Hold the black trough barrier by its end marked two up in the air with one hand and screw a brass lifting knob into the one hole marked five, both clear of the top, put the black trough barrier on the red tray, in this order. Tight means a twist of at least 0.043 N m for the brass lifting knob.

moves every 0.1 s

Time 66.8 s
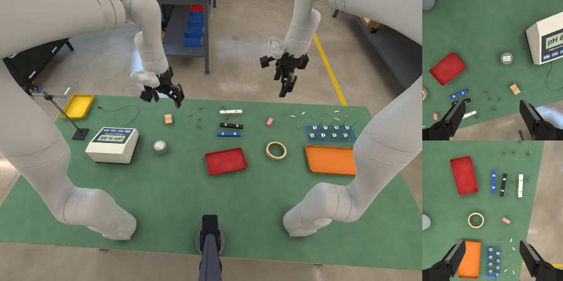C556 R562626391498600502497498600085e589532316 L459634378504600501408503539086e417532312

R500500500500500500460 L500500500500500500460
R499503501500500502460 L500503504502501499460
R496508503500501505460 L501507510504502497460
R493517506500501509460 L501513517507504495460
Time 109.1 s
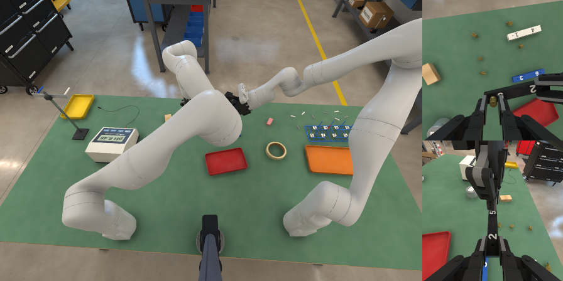C556 R509670394424565506499489599019e620566359 L486669394513599511596490475012e502578313

hold
L499500500500501500500
L499500500501510501500e490485501
L499501500503523503500e476468501
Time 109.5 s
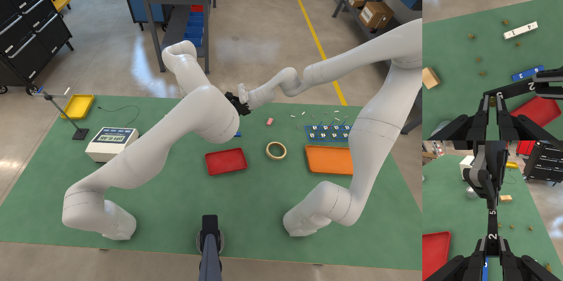C556 R509670394424564506499489599019e620567359 L486670394513599511593492464011e500576313

L499500500504531504500e466459503
L499500500504535504500e460458506
L499499500505536504500e457461509
L499499500505535503500e457467510
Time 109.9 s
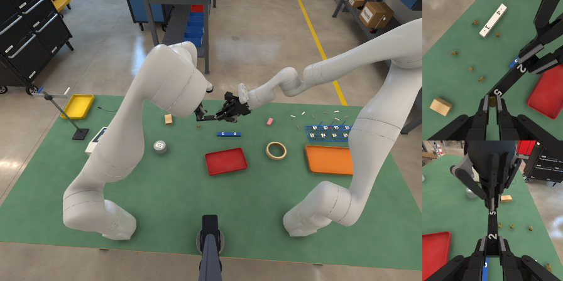C556 R509670394424564506499489599019e620567359 L486670394512599510561501421011e483558315

L499499500505535503500e457472512
L499499500505535504500e458477514
L499499500504535504500e459481515
L499499500504535503500e461485516
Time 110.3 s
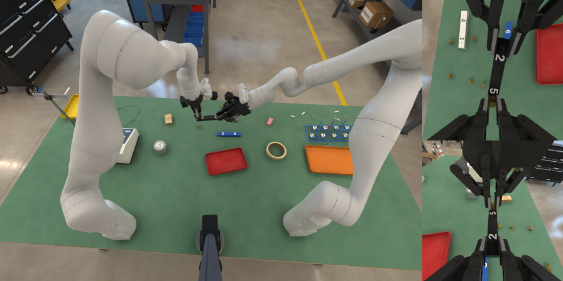C556 R509670394423564506499489599019e621567359 L486670394512599510510509401011e465548321

L499499500504534503500e465489515
L499498500504532503500e475493510
L499499500504529502500e485496506
L500499500504529503500e489497505
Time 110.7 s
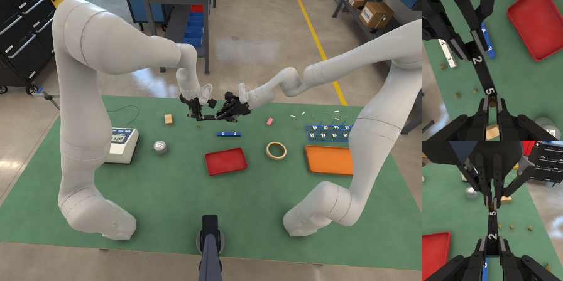C556 R509670395423564506499489599019e621567359 L486670394513599511462515409011e454545326

L500499500504529503500e490498505
L499499500503529503500
L499499500503529503500
L500500500504529503500
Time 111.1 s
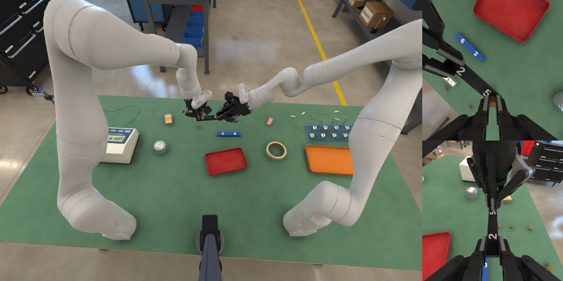C556 R509670394423564506500489599019e621567359 L486670394513599511424516437011e450544328

L500499500504529503500
L499499500504529503500
L499499500504529503500
L499500500503529503500
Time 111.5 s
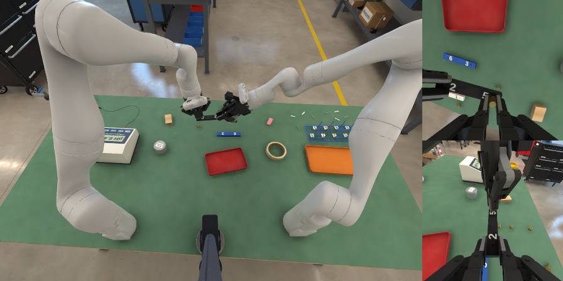C556 R509670394423564506499489599019e621567359 L486670394513599511404515478011e446544330

L500500500503529503500
L500500500504529503500
L500499500504529503500
L499499500504529503500
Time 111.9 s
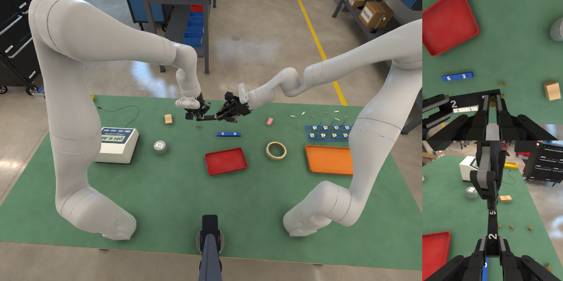C556 R509670394423564506499489599019e621567359 L486670394513599511402511518011e442544332

L500500500504529503500
L500500500503529503500
L500500500503530503500
L500499500504530503500
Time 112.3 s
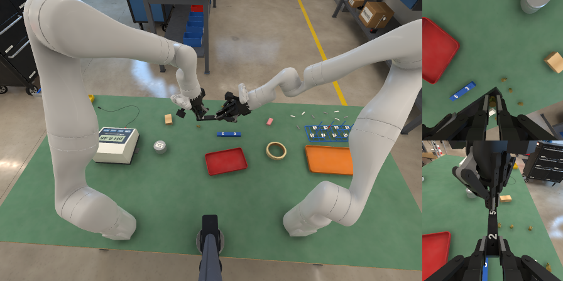C556 R509670394424564506499489599019e621567359 L486670394513599511424503565011e438544335

L500499500504530503500
L500499500504531503500
L500500500504530503500
L500500500504530504500
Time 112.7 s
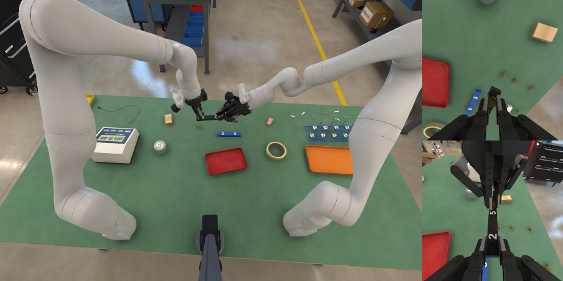C556 R509670394424564506499489599019e621567359 L486670394513599511457496590011e434545337

L500500500504531504500
L500500500504531503500
L500500500503530503500
L500500500503530503500
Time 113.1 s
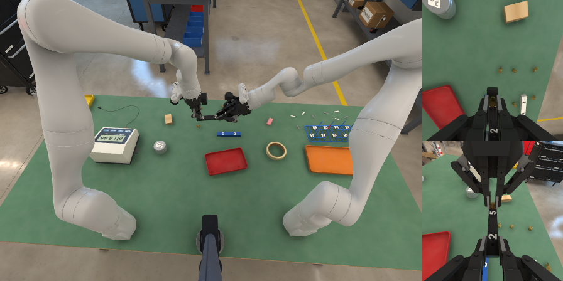C556 R509670394424564506499489599019e620567359 L486670394513599511510488599011e430546340

L500499500504530503500
L500500500504530503500
L500500500504531503500
L500500500504531503500
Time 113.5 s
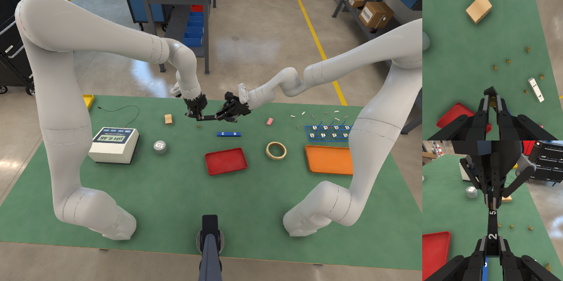C556 R509670394424564506499489599019e620567359 L486670394513599511555484582011e425547343

L500499500504530504500
L500499500503530504500
L500500500503530503500
L500500500504530503500
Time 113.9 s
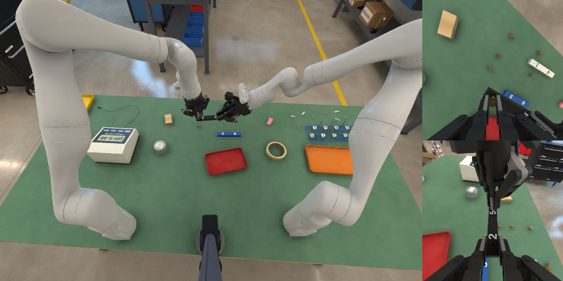C556 R509670394424564506499490599019e620567359 L486670394513599511587484547011e421550347

L499500500504530503500
L500500500504532503500e487509511
L500501499504535504500e478518521
L500500499504536504500e471527529
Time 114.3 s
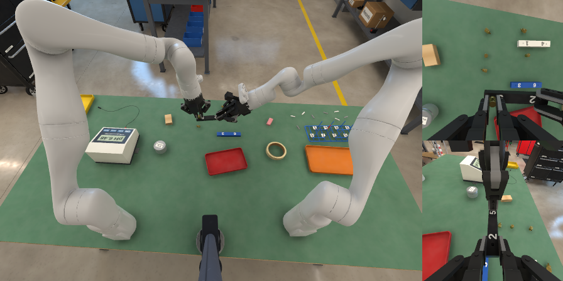C556 R509670394424565506499490599019e620566359 L486670394513599511599488496011e414554352

L499500500504536504500e469535533
L500500501504529503510e476532527
L500500501502514501500e488517514
hold
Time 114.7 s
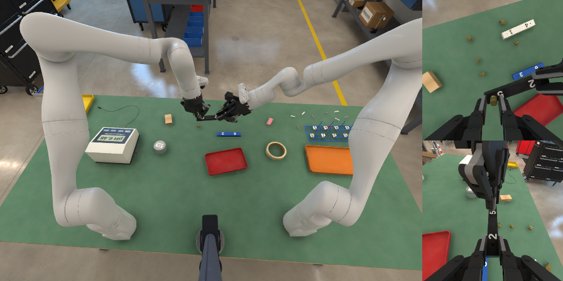C556 R509670395424565506499489599019e620566359 L485669394513599511593492463021e404566363

hold
L501501499499492500500e507492494
L500501499497476498500e518476481
L500499500495463496500e527466470
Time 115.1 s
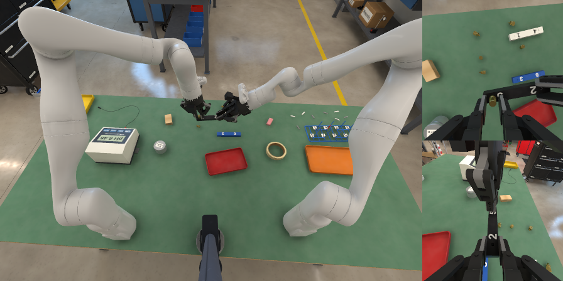C556 R509670394424565506499489599019e620566359 L486670394512599511599489487021e408561359

L499499501495460495500e531468468
L500499501495460495500e532473469
L500499500495462496500e531479472
L500498500496466496500e527484476
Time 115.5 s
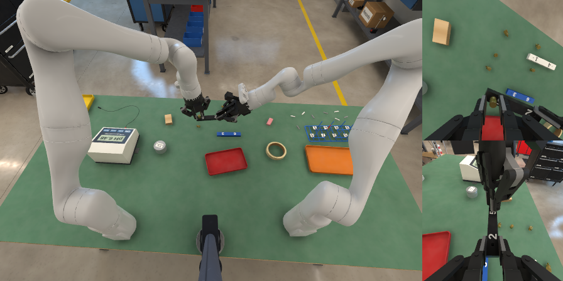C556 R509670394424565506499489599019e620566359 L485670394512599510590485540021e422549346

L500498500496469496500e520489482
L499500500496470497500e514494489
L500500500497470497500
L501500500497470497500
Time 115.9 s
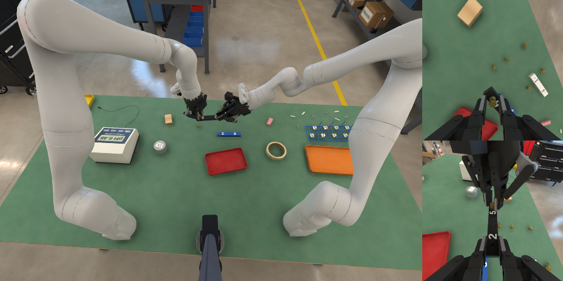C556 R509670394424565506499489599019e620566359 L485670394513599511555484582021e430546340

L500500500496470497500
L500500500496470497500
L500500500496470497500
L500500500496471497500
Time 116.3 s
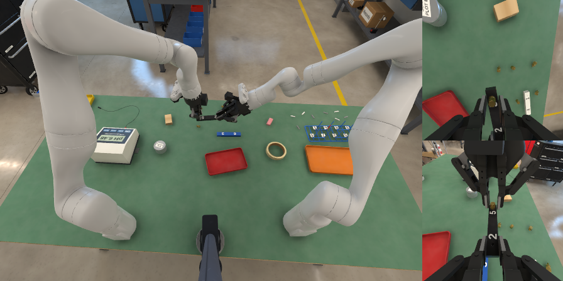C556 R509670394424565506499489599019e620566359 L486670394512599510511488599021e434545338

L499500500497471497500
L500499500497471497500
L500500499496470497500
L500500500496470497500
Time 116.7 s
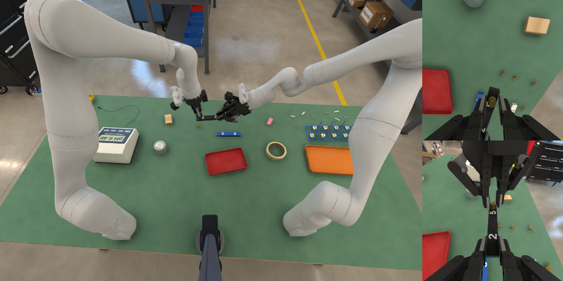C556 R509670394424565506499489599019e620566359 L485670394512599510465494593021e438544335

L500500500497471497500
L500500500497471497500
L500500500496471497500
L500500500496470497500
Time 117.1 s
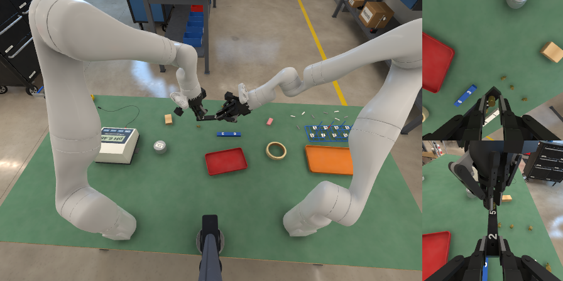C556 R509670394424565506499489599019e620566359 L485670395512599510427502568021e441544333

L500500500497470497500
L500500500497471497500
L500500500496471497500
L500500500496471497500
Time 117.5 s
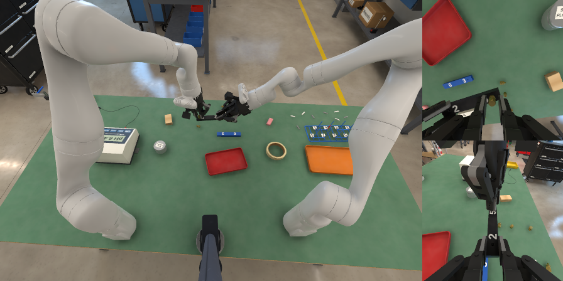C556 R509670394424565506499489599019e620566359 L485670394512599510404509528021e445544331

L500501500497471497500
L500500500497470497500
L500500500496470497500
L500500500496471497500
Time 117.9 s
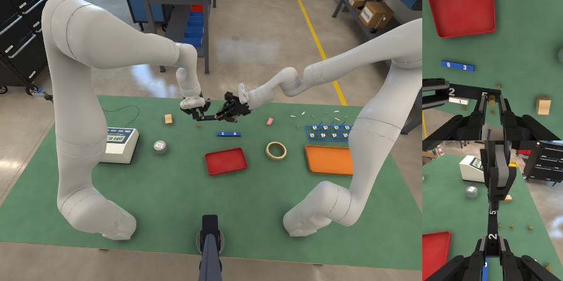C556 R509670394424565506499489599019e620566359 L485670394512599511402514487021e449544328

L501501500496471497500
L500500500496471497500
L500500500497470497500
L500500500497470497500
